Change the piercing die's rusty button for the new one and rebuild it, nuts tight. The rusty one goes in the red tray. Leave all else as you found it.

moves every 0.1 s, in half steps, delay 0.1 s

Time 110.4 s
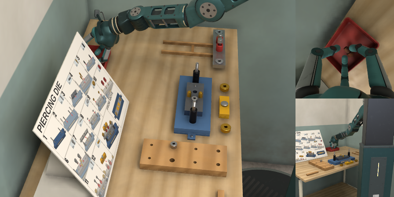C541 R452755598456588515590544505030t500477652i520512652m480511652e549684567

hold
hold
hold
hold
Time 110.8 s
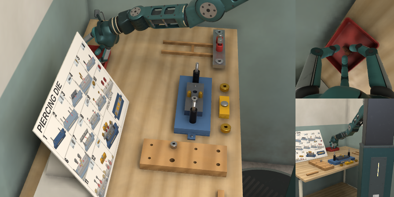C541 R452754598456588515590544505030t500477652i520512652m480512653e549684567

R500476500
R502454499t500499500i501500500m499501500
R509438491499498496500t500498500i502501500m498501500
R519432482496496488500
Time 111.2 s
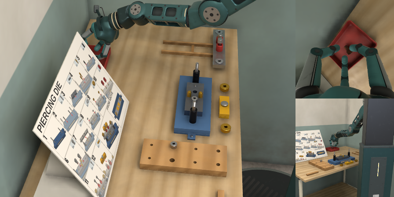C541 R453747597456589515590544506032t500476652i521512653m479512653e553688565

R537440466494496475500
R559458445492496464500
R573478430489494457500
R577490425486492456500
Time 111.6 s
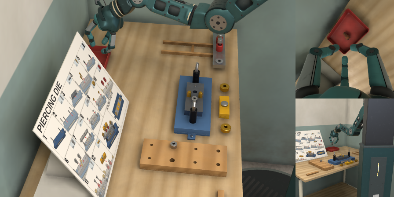C541 R464737587476597509597523507035t500475652i522513653m478513653e557692561

R570504433487492460500
R558516444488492467500
R538516463493494476500
hold
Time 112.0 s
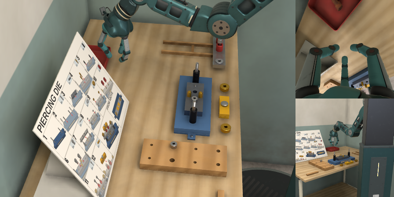C541 R476739575498600501599502511035t500475652i522513653m478513653e557693558

R502502496
R500500500
hold
B495500501
B485500502
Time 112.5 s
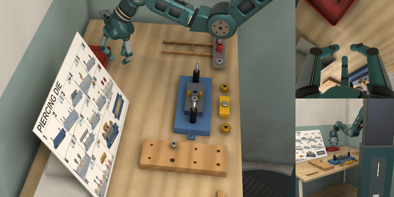C541 R477739575500600500599500511035t500475652i522513653m478513653e557693557

B471500504
B458500505
B447500507
B440500508
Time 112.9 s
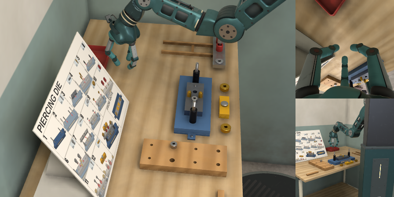C541 R486740565500600500599500512035t500475652i522513653m478513653e569693546

B436499509
B435499509
B437499508
B443500506
